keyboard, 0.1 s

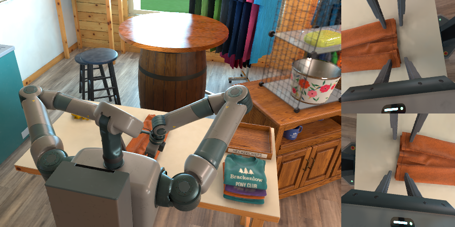R -79 1022 1117, -21 97 15, 29 -8 95, 45. L -210 1023 1155, 26 97 1, -28 9 -96, 46. Base. Camera 1045, 1 55 83, 100 -2 0

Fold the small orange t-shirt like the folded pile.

L> d1 f1
